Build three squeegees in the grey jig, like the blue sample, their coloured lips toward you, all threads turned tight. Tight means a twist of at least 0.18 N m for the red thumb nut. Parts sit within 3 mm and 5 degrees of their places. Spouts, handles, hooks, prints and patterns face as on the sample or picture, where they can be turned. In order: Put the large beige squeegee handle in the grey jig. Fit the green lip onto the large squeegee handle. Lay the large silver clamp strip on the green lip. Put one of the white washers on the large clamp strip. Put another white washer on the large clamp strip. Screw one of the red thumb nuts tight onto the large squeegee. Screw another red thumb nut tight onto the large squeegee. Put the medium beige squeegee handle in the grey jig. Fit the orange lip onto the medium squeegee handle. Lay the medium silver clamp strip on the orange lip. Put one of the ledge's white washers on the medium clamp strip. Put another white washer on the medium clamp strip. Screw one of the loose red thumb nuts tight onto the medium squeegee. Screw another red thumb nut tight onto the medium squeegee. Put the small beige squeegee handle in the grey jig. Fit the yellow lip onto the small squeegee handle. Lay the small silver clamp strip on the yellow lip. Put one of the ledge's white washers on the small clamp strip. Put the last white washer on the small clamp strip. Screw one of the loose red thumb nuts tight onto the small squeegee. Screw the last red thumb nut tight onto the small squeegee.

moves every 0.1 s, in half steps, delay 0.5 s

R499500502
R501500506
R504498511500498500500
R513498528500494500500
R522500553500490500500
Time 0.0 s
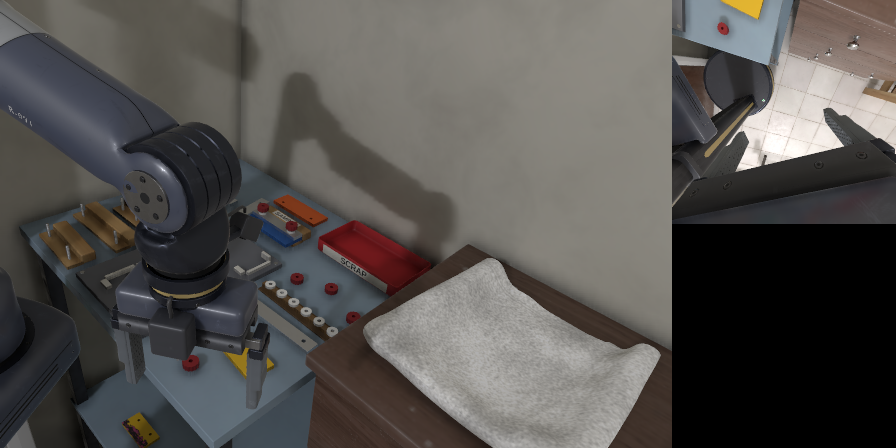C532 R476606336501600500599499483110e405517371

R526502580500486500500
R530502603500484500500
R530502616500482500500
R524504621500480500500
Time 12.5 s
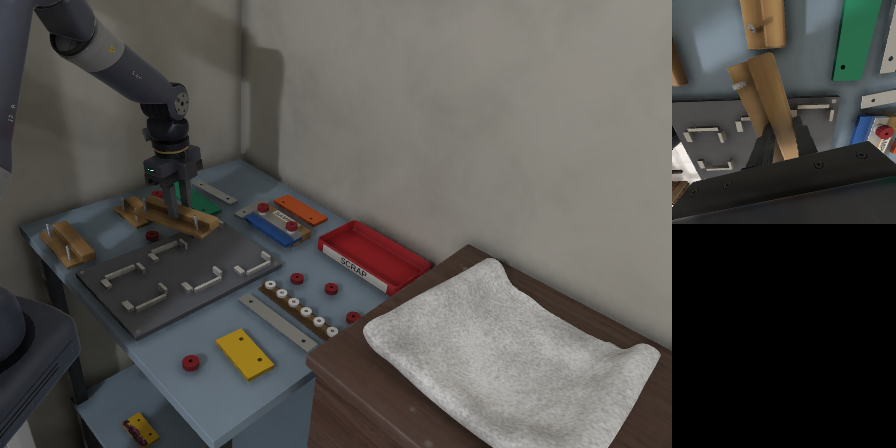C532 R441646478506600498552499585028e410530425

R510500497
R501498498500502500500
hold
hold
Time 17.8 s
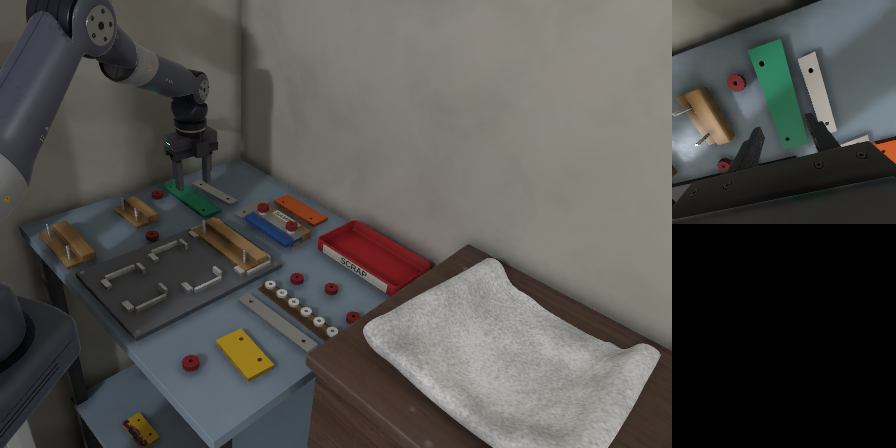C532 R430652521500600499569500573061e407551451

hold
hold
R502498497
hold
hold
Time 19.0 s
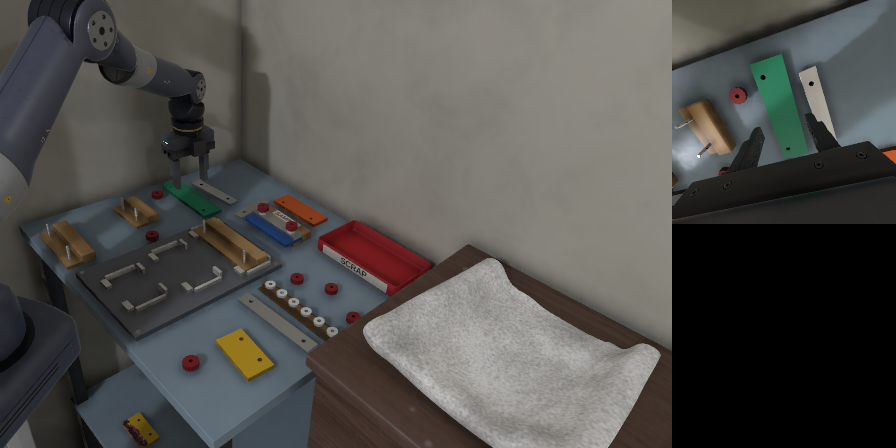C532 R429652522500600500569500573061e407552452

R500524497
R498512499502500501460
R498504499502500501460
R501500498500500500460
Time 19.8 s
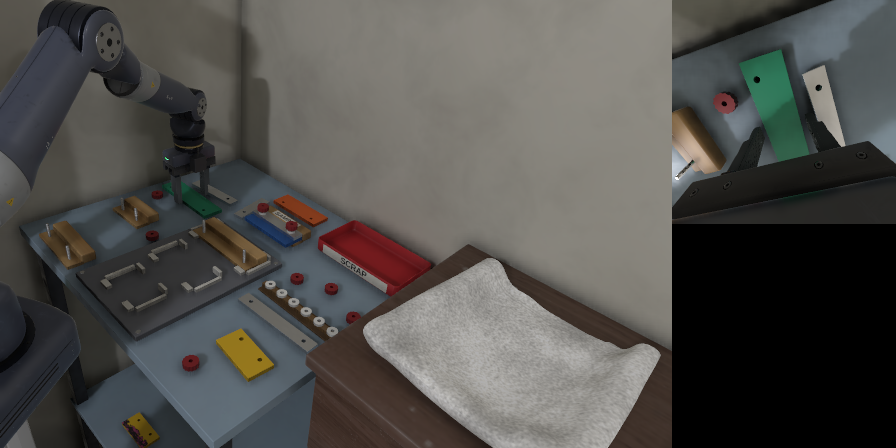C532 R429663522500600500569500573056e408557455

R498490499
R501480498500502500500
R505456491500512500500
R509434479500528500500
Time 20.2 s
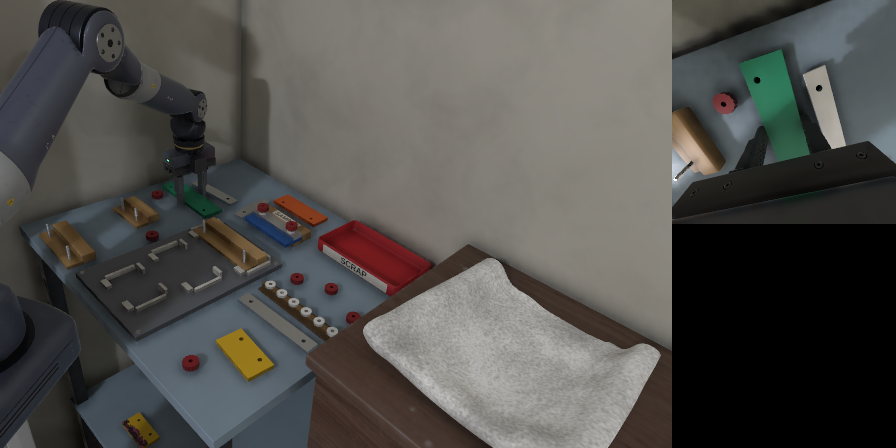C532 R429663522500600500569500573048e408556455

R516430464500556500500
R524440450499580502500
R528464443499594502500
R531482438500600500500
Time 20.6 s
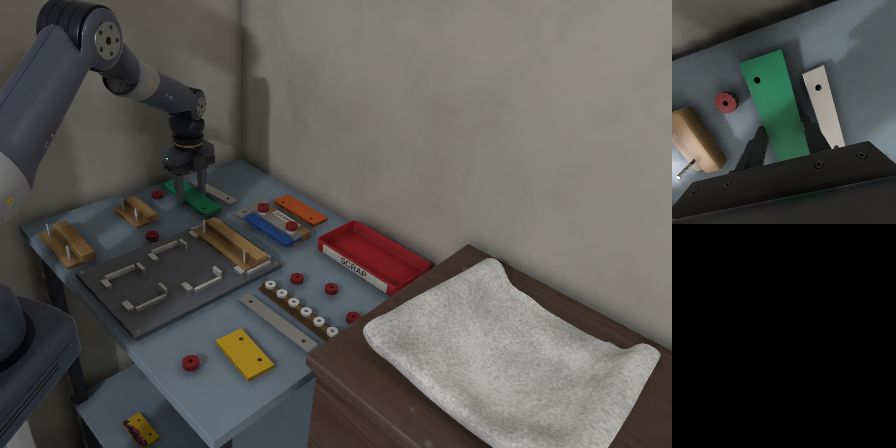C532 R429660522500600501570499572048e407554453

R530496437500600500500
R530498437500600500500
R529498438500602500500
R529496438500602500500
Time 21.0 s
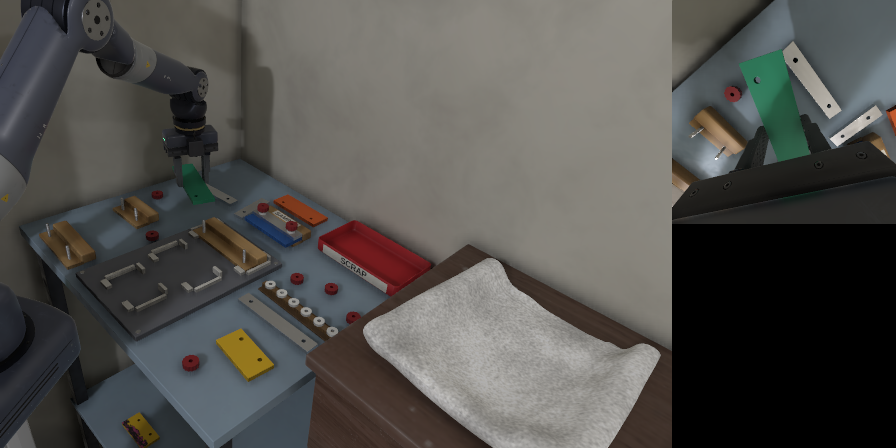C532 R433647513500600500595500532048e408544444

R530498437500602500500
R531498435500604500500
R530498437500604500500
R529498438500602500500
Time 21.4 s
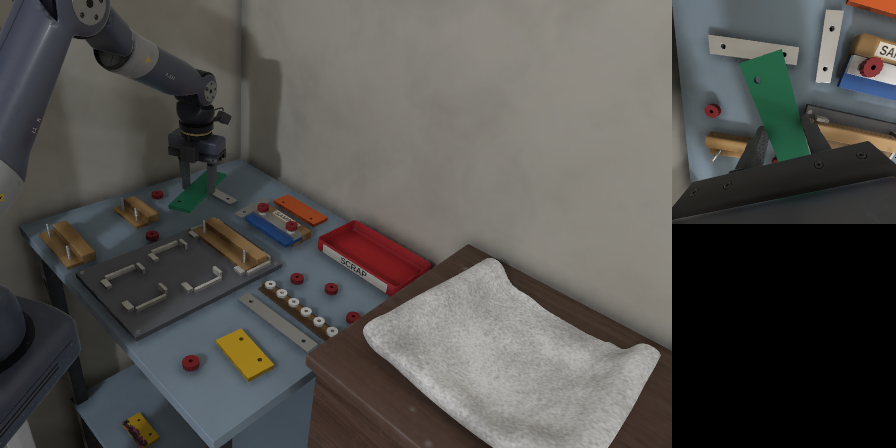C532 R440646500500600501591500458048e411538436

R531500438500602500500
R531502438500600500500
R526506444500592500500
R521508451499580502500
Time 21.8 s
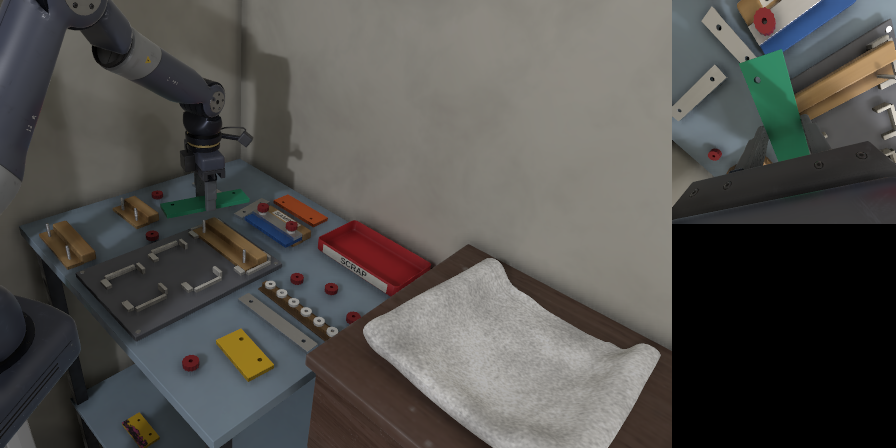C532 R447646487500600501536501407048e413533429

R515506466498556499500
R509502482498530499500
R503500492500512500500
hold
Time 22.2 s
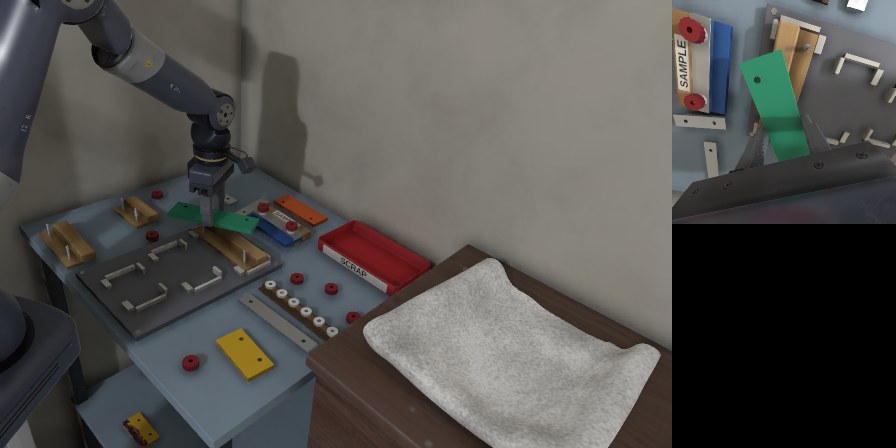C532 R453646474500600501462501407048e416531423

hold
hold
hold
hold
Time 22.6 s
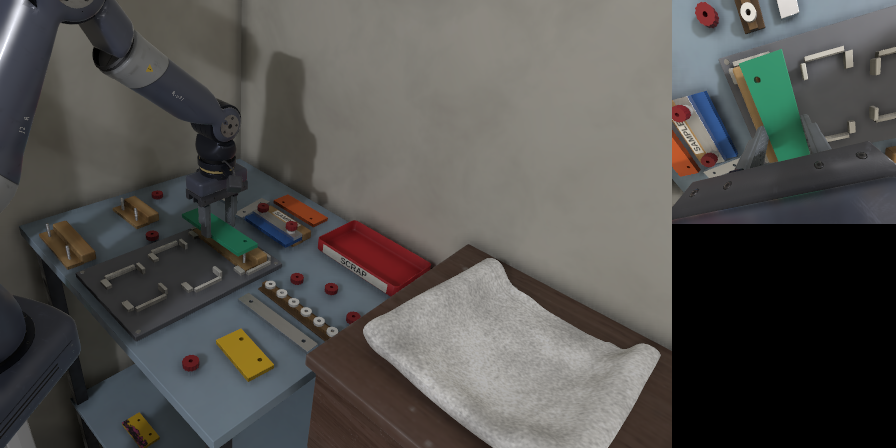C532 R456648468500600500432500427048e417530421

R497498500
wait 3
R498504499
R498508499498500499500
R498514499
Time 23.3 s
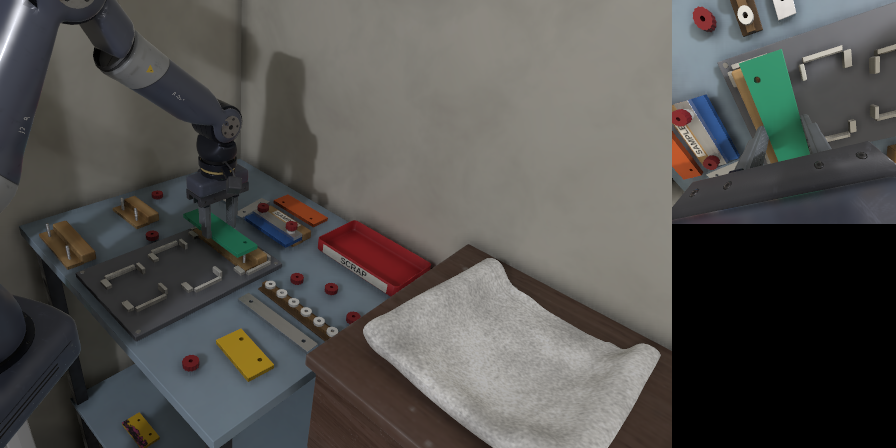C532 R456648468500600501432501427048e417530421

R500518500
R501522498
R500522497
R498516499
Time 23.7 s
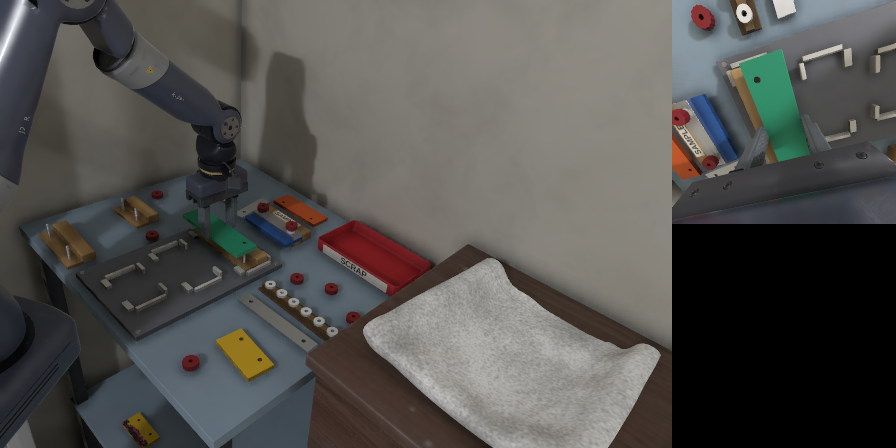C532 R456649468500600500432500427048e417531422

R500508500
R500504500
hold
hold
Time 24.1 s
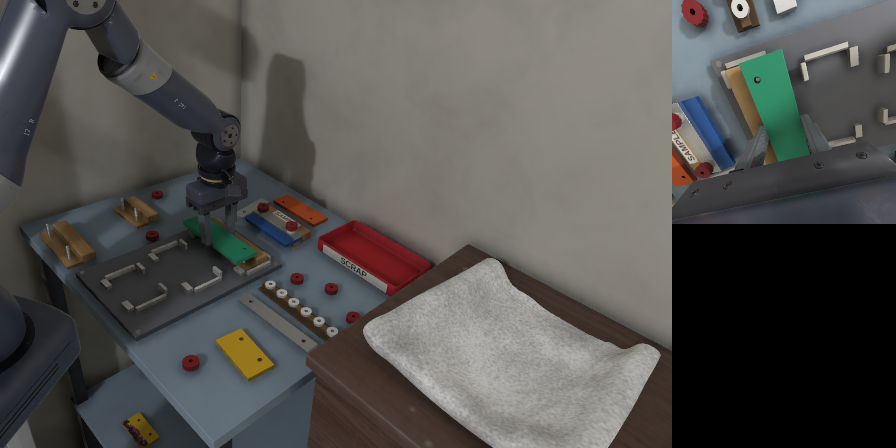C532 R456654468501600500432500427048e419533424

R500498497
R500498497500500500510
R498498499500500500509
hold
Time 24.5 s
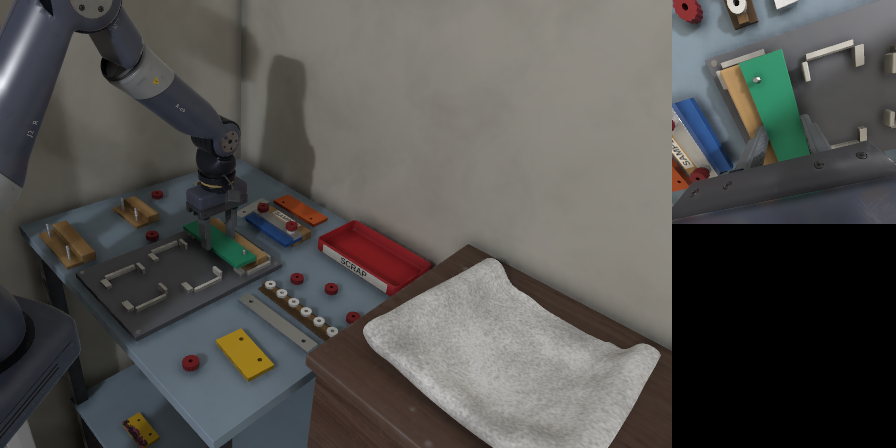C532 R456655468501600500432500427048e420533425

hold
R501498498
R501490498
R501480496
R511470483
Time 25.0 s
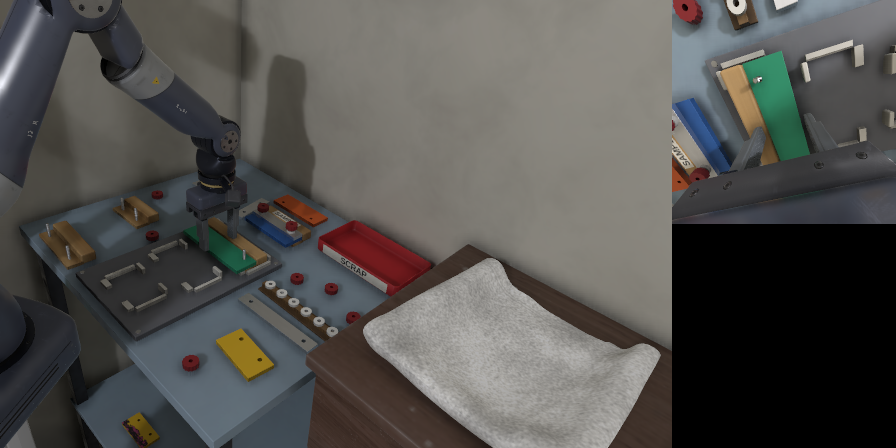C532 R456655468501600500432500427057e420533424

R526466464500500500481
R545476436
R560490415502498501500
R569498404
R570500402500498500500
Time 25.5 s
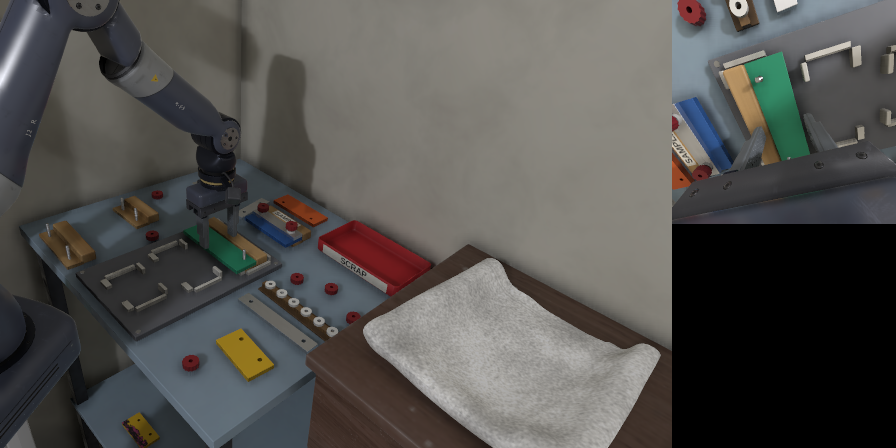C532 R456652467501600500432500427057e419531422

R571502401
R570504402498498499500
R567514410
R558524421500498500500
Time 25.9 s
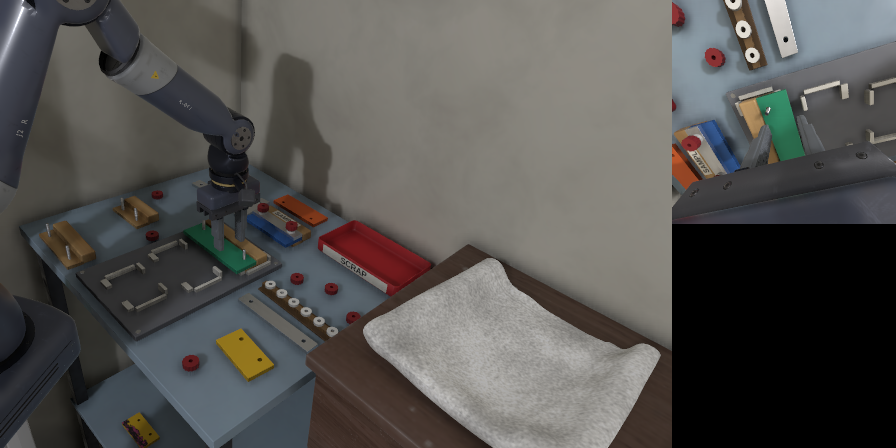C532 R467648453500600501433501426038e423529413

R539520444500498500500
R520508472
R507500491
hold
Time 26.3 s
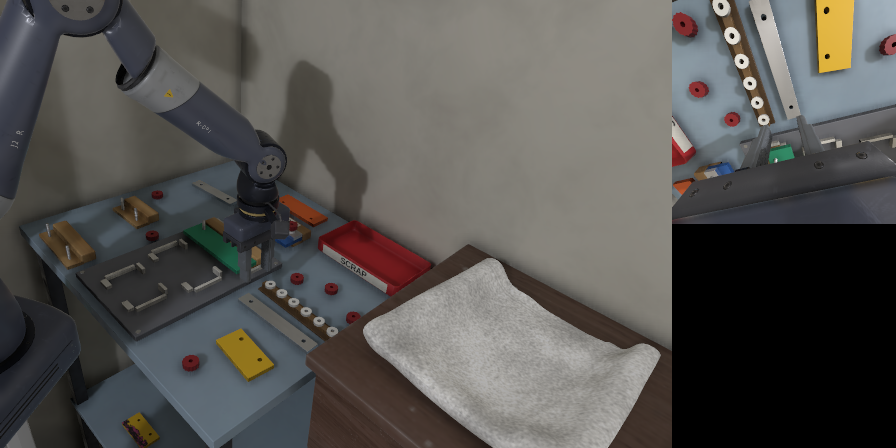C532 R483649431500600501434501425038e431530404

hold
R497500500
hold
R500502500
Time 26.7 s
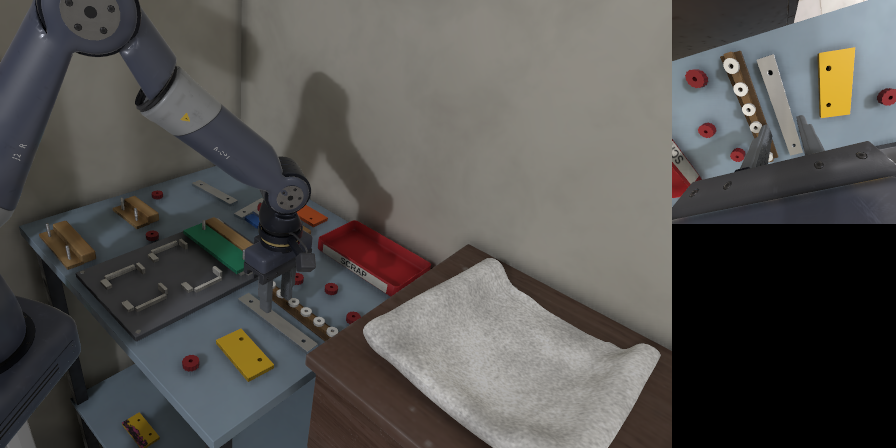C532 R490652421500600501434501425038e436533400

R500508500
R500522500
R497532500
R497538500
R500534500
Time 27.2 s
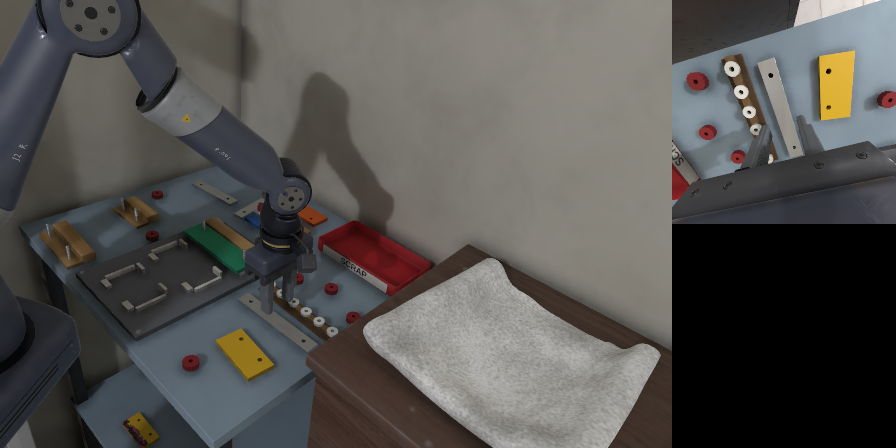C532 R490653421500600501434501425038e436533401

R500526500
R500512500500500500462
R498504499
hold
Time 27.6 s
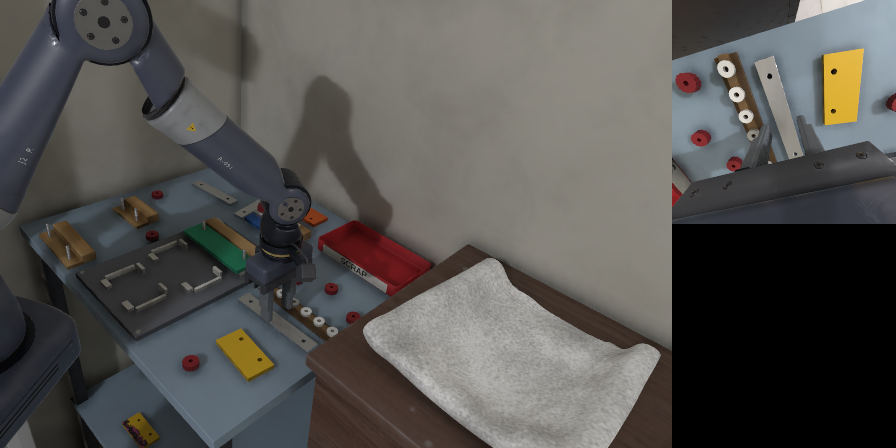C532 R490659421500600501434501425038e439536402

hold
hold
R497490500
R496478502
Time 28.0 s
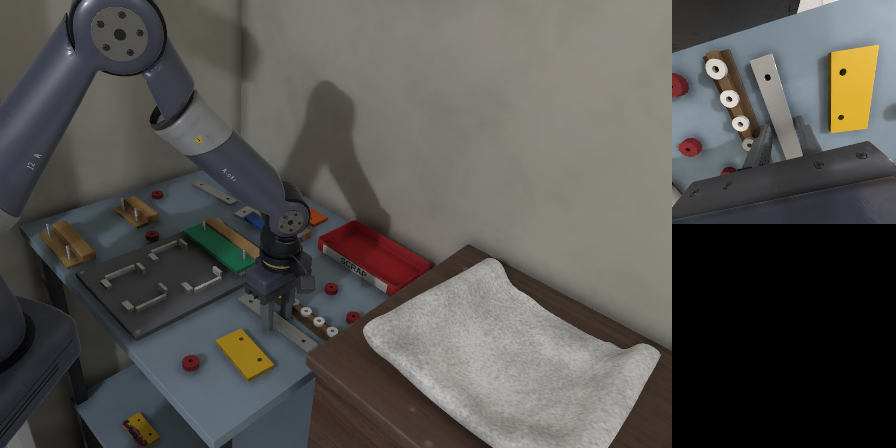C532 R491663421500600501434500425026e441538403

R489454514
R478432534
R459430562
R442442586500502500500
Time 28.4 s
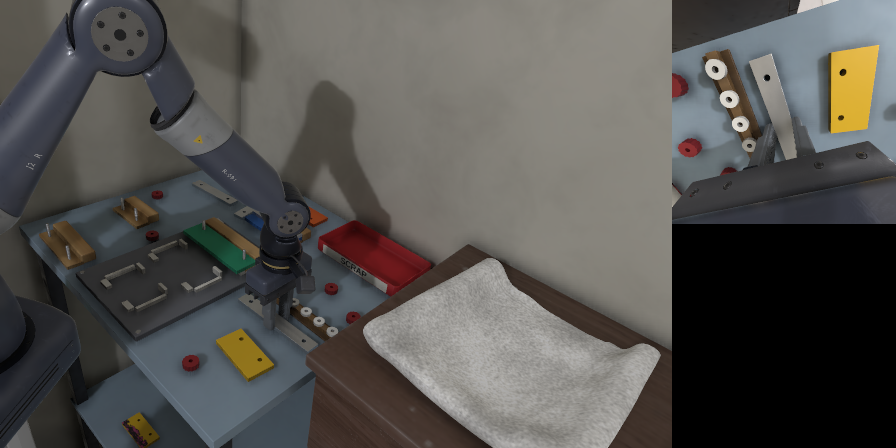C532 R491662421500600500434500425025e441537403

R432468599
R431488603500502500500
R431498603
R432502602502502501500
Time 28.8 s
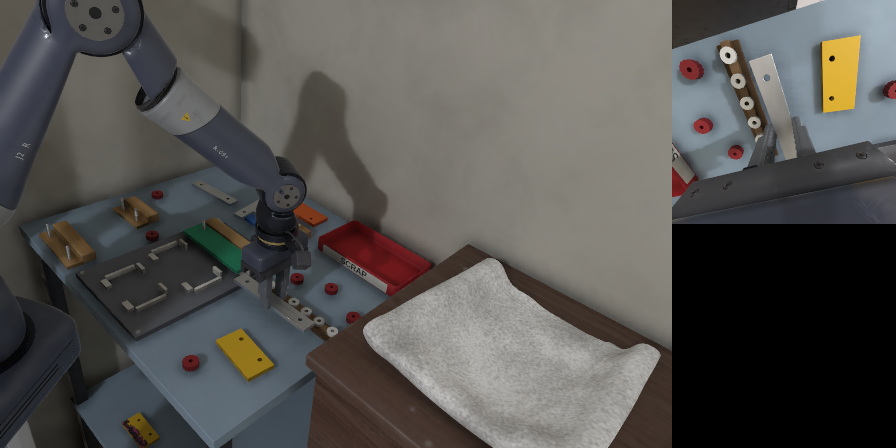C532 R486650429500600501434501425025e432531404

R435506594
R444510583502502501500
R461510559
R481504531
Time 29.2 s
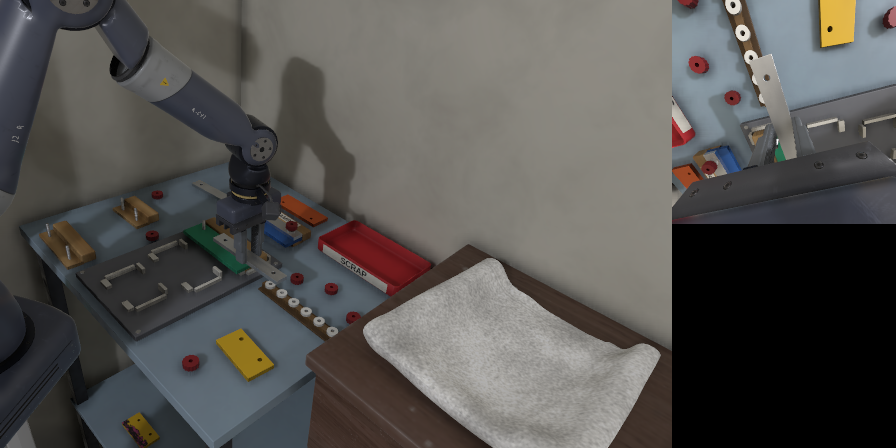C532 R471646451500600500433500426025e423529413

R493500509
hold
hold
hold
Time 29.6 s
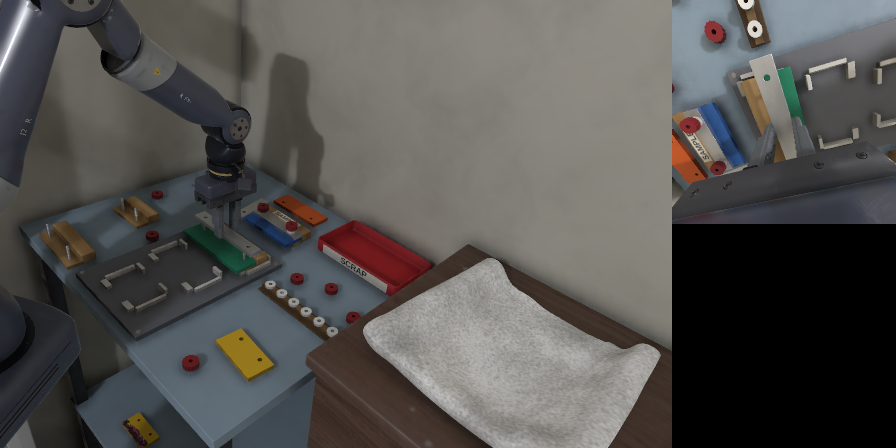C532 R459648469500600500432500426025e419531422

hold
R500502497
R500508497500502497500
R501514498
R501518498
R500520497
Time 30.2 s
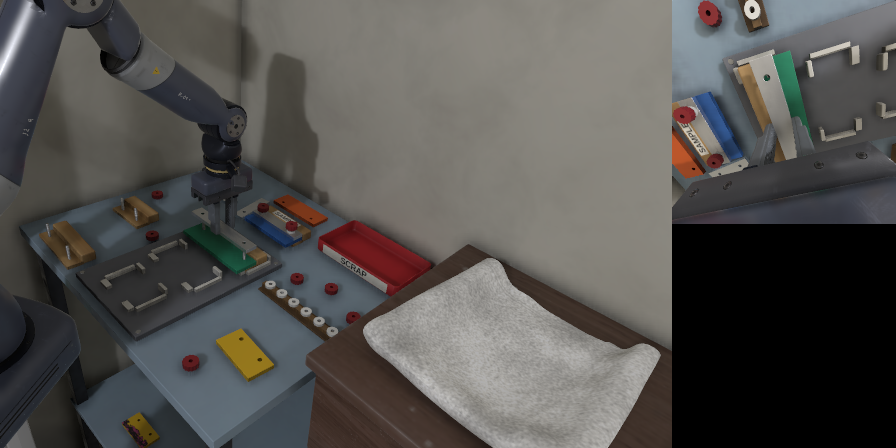C532 R458648470500600501432500427025e418531422

R498520499
R500516500
R500510500
hold
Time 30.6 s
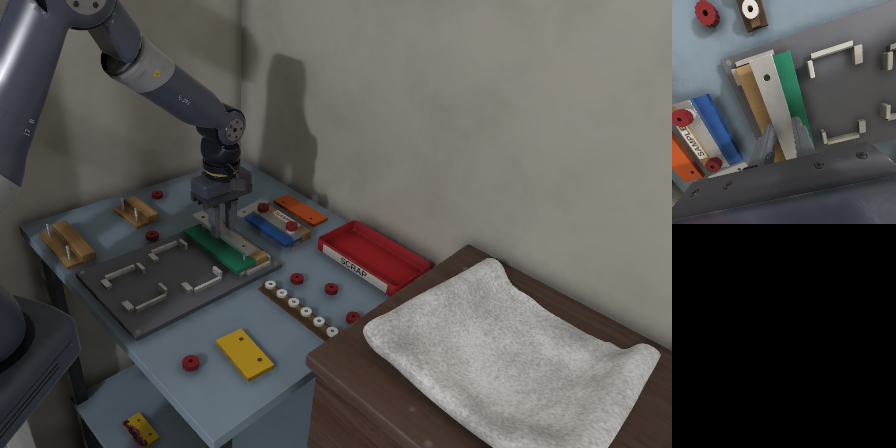C532 R458651470501600500432501427025e419533424

hold
hold
R500500497500500500510
R500500497500500500509
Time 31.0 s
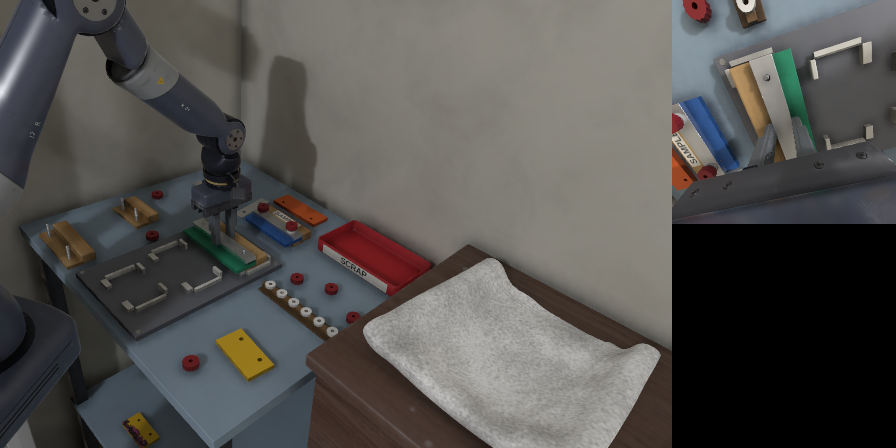C532 R458655470501600500432501427025e421534425

hold
hold
R500494500
R500486500
R505476494
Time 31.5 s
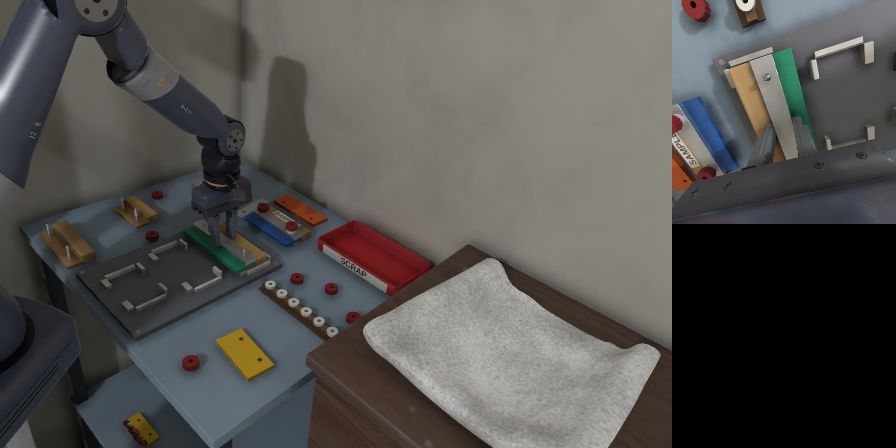C532 R458655470501600500432501427034e421534425

R515466484
R532468466500500500497
R552482447
R569496432
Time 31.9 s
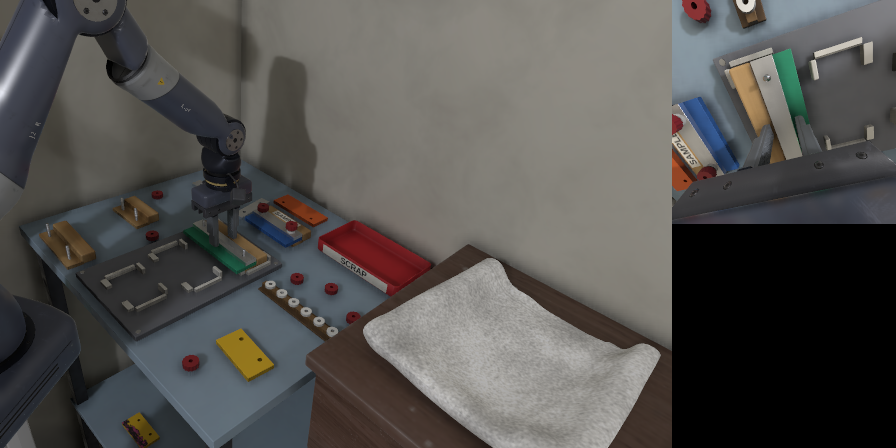C532 R458654470501600500432501427034e420534425

R578504424
R574512426
R567520435500500500500
R551520451
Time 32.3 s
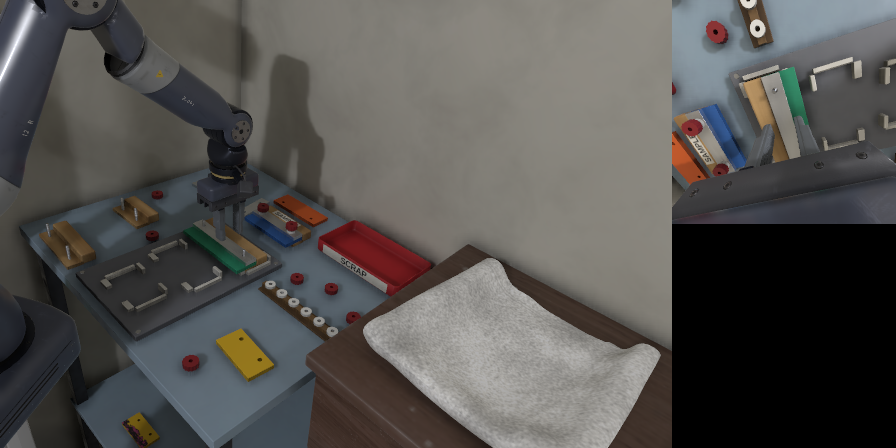C532 R465648463501600500432501427031e421531419

R529512470500500500500
R511502486
R504500495
hold
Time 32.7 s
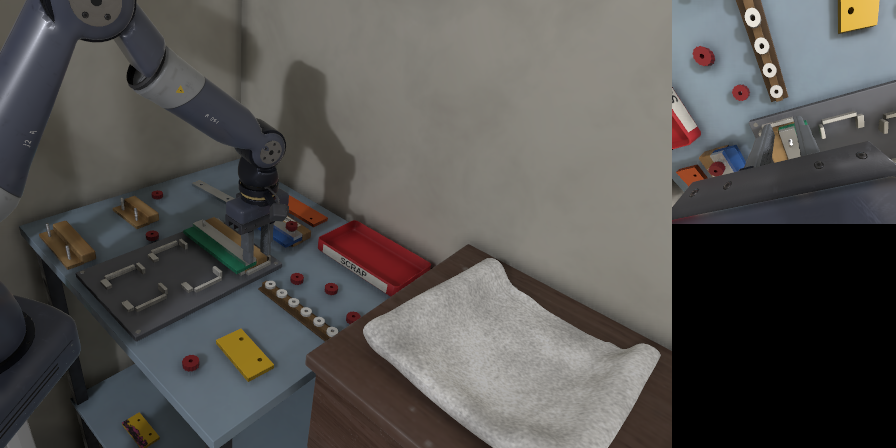C532 R481651448500600501432501427031e430533413

hold
hold
R498504499
R498514499
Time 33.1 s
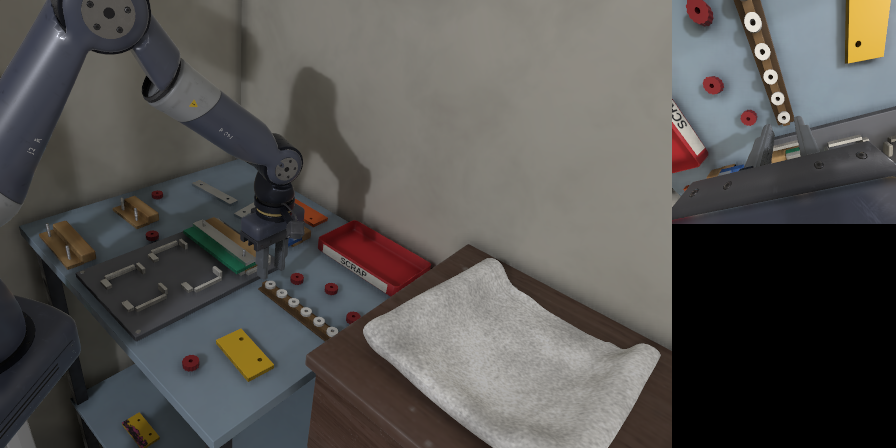C532 R486652443500600501432501427031e433535411

R498528499
R497536500
R497530500
R500518500
hold
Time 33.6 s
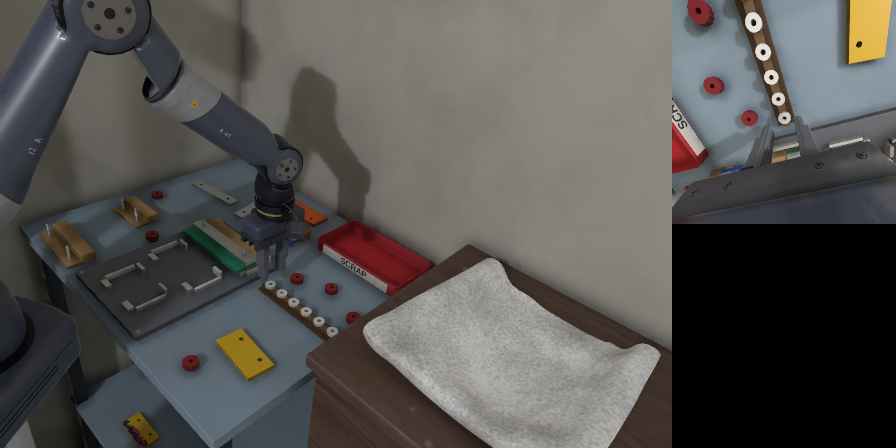C532 R486653443500600501432501427031e434536412

hold
R498500499500500500469
R498500499
hold
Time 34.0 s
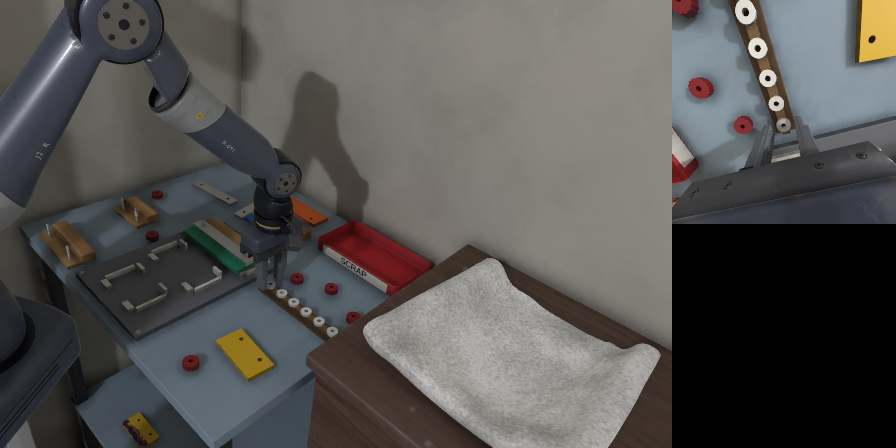C532 R485660444500600501432501427031e437539414

hold
hold
R500492500
R497482500
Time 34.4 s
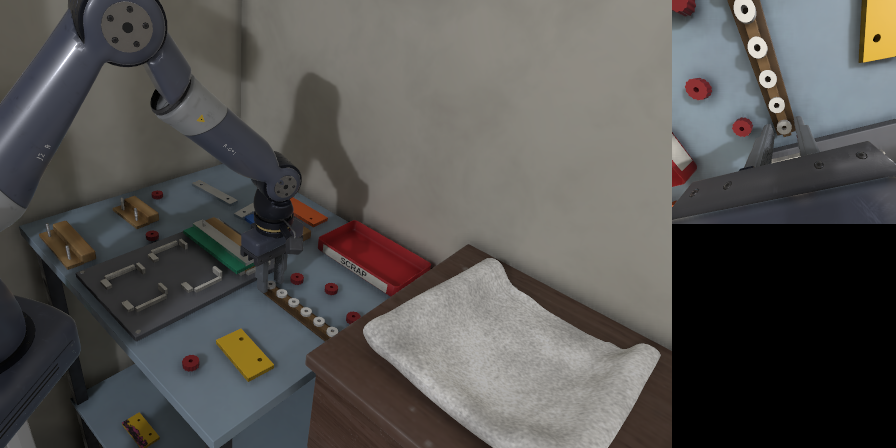C532 R485661444500600501432501427023e437539414

R489462507
R479446519
R460442537
R446454549
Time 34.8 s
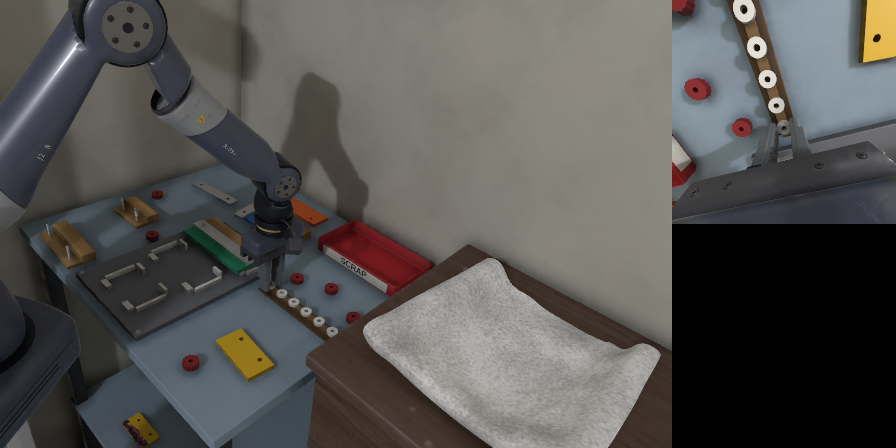C532 R486660444500600501432501427019e437539414

R443476552
R454496545
R469506529
R486506512
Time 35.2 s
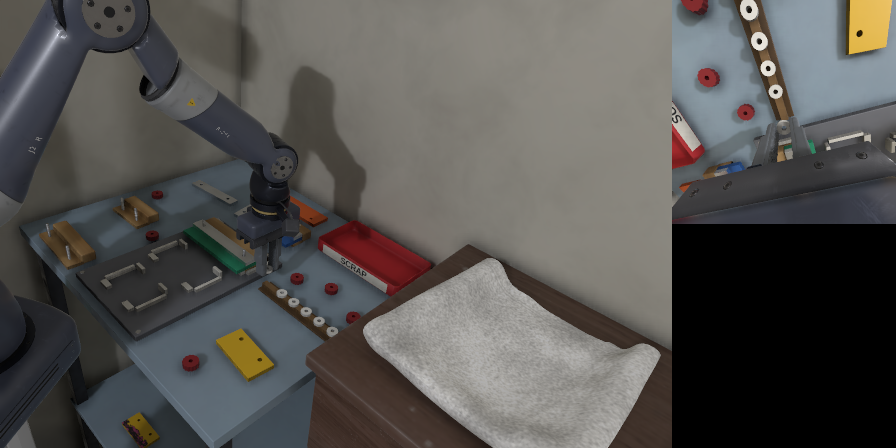C532 R481650448500600501432501427019e430533413

R496504502
hold
hold
hold
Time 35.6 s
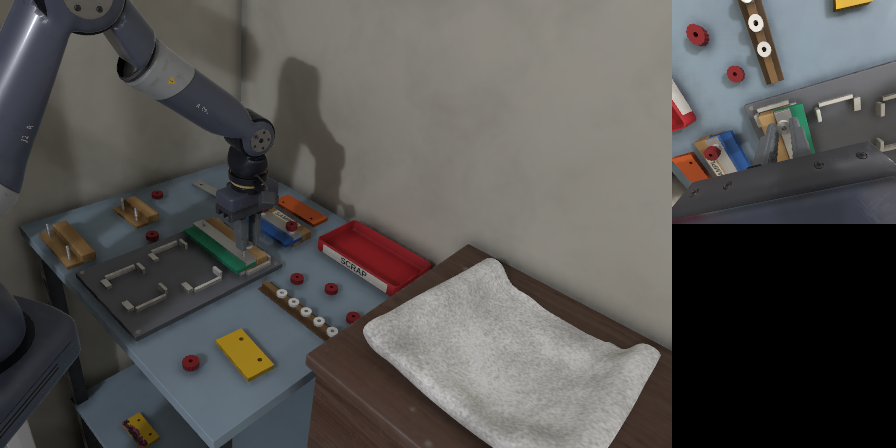C532 R471648458500600500432500427019e424531417

R500502500
R500506500
R500512500
R498516499
R498518499
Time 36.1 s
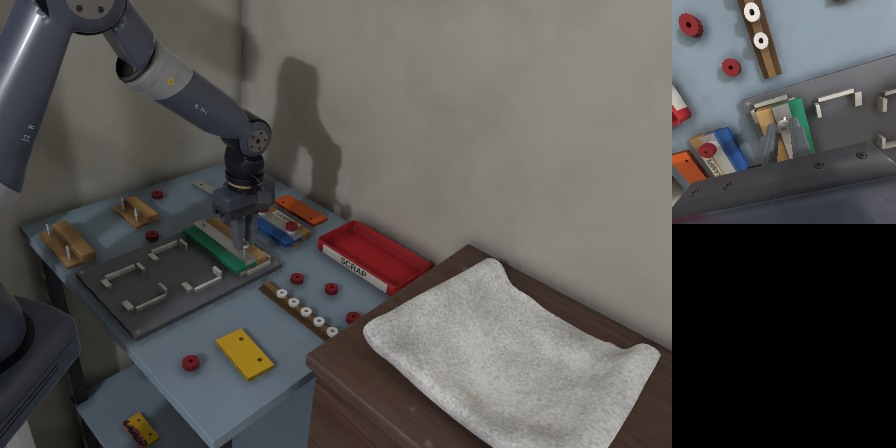C532 R470648458500600501432501427019e424532417

R498518499
R498514499
R498508499
R500504500
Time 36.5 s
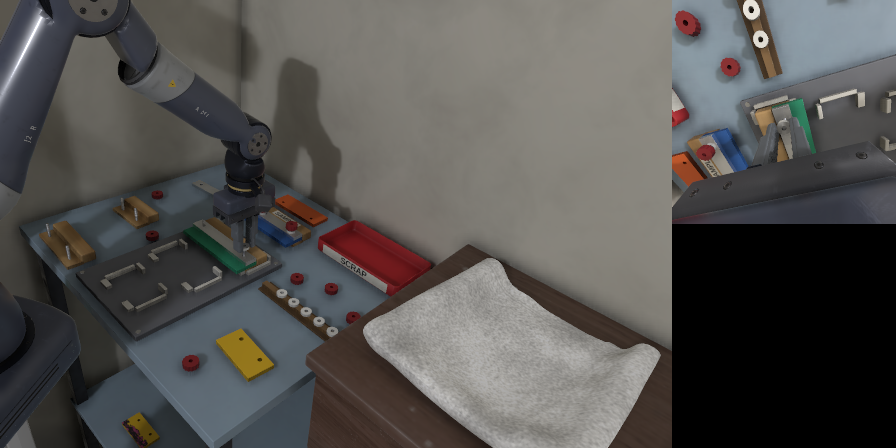C532 R471651458500600501432501427019e425533418

hold
hold
R500498497500500500510
R500498497500500500509
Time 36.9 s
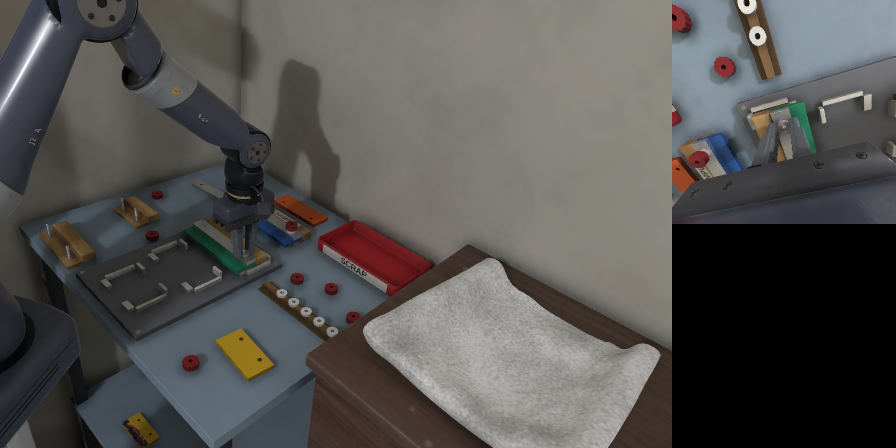C532 R470654458500600501432501427019e427534419

hold
R500500500
R500498500
R500490500
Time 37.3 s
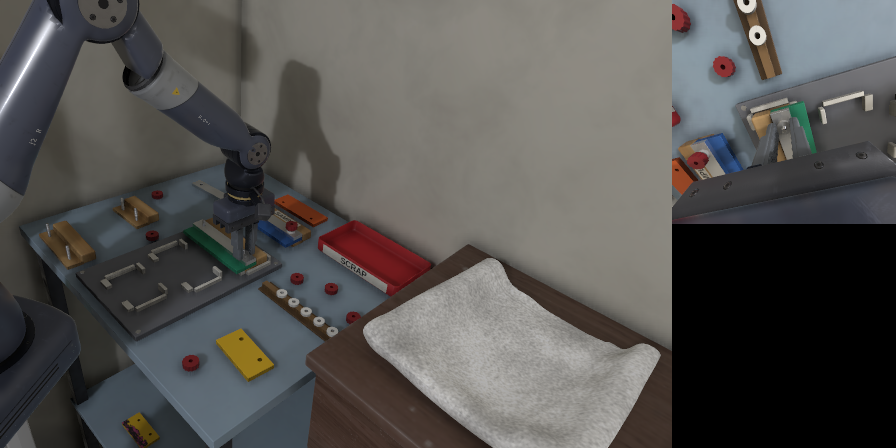C532 R471654458500600500432500427024e427534419

R501480496
R511472486
R527470473500500500504
R550482450
R568498434
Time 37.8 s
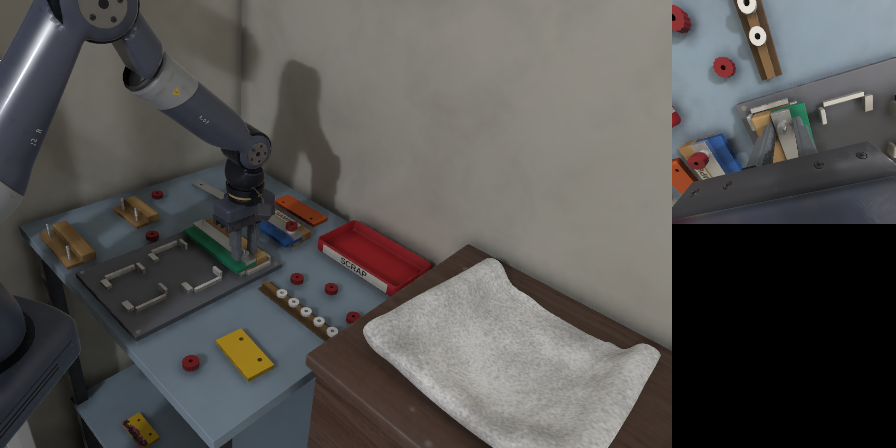C532 R471654458500600500432500427028e427534419

R573514428
R565524434
R545518456
R523508477
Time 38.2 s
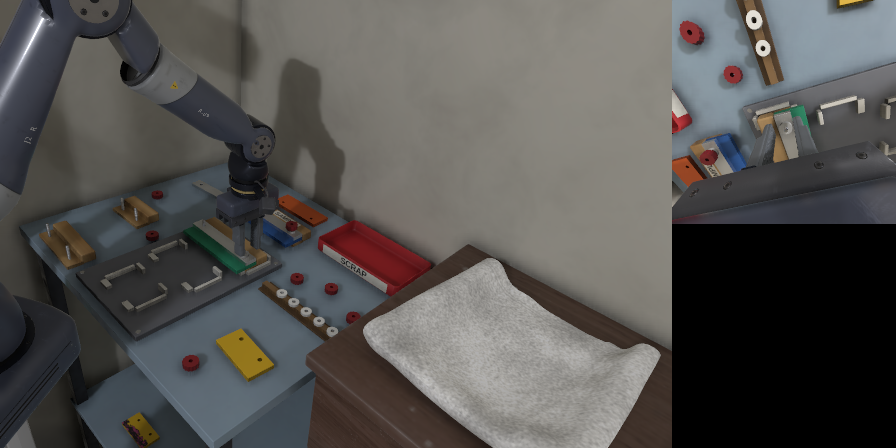C532 R475649454500600500432500427032e427532414

hold
R500498497
hold
hold
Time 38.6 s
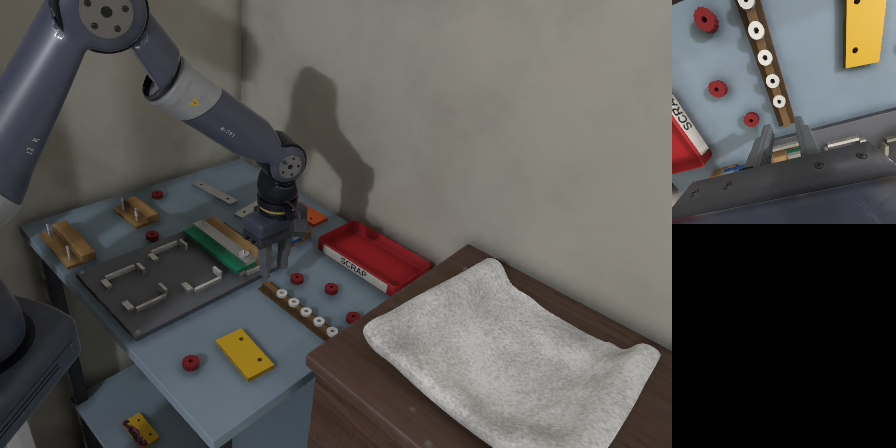C532 R490652439500600501432500427032e436536409

R500506500
R500514500
R500528500
R498536499
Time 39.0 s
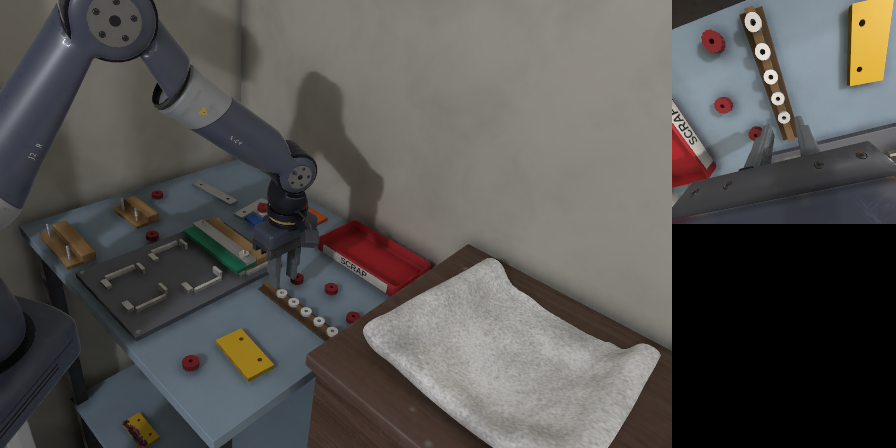C532 R491652438500600500432500427032e436536409

R498530499
R498518499501500498468
hold
R500500500500500500500
hold
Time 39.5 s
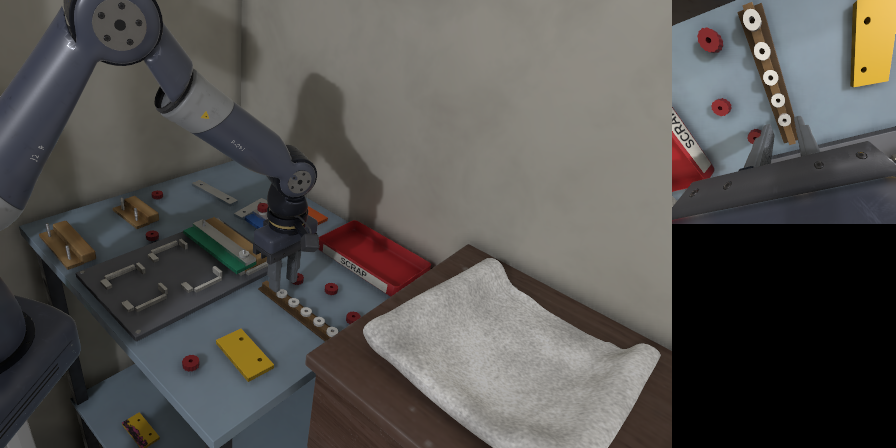C532 R492657438500600500432500427032e439539410

hold
R497500500
R497498500
R498492499
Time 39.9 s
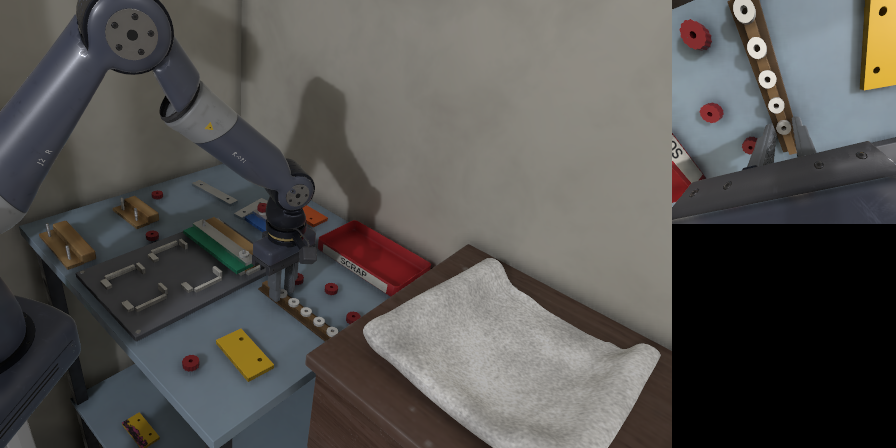C532 R491661438501600501432501427020e440540411

R497482500
R490460510
R478442521
R455442541
